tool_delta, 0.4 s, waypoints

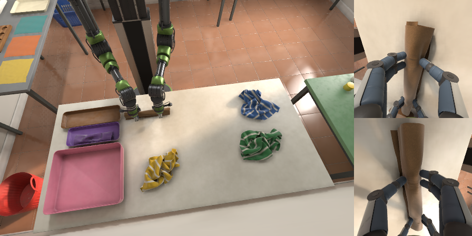R -291 1024 539, -4 95 30, -13 -30 94, 27, tips 0 -22 146, 12 21 147, -12 22 147. L -132 1025 561, -5 96 29, 13 29 -95, 27, tips 0 22 145, 12 -22 147, -12 -22 147. Base. Camera 1057, -1 90 44, 100 1 0

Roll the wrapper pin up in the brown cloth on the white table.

R499487503460500500498t500501500i500499499m500499500 L500513503540501500498t500500500i500501500m500502499 B500500500
